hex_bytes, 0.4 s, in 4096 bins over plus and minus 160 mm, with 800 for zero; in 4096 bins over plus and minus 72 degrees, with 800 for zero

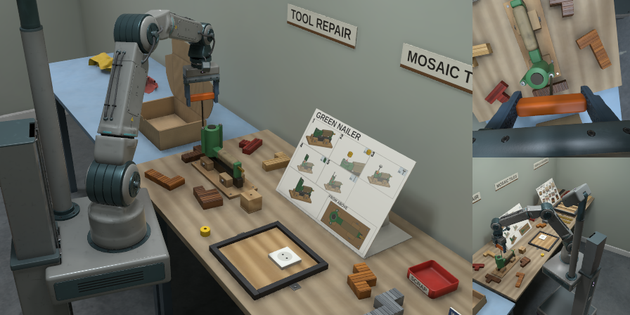R -113 712 1713, 0 100 -1, -94 0 -33, 83. Base. Camera 980, 0 48 88, 100 0 0

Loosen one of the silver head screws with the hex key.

7F97FE8687FB7FF8CC560800800800
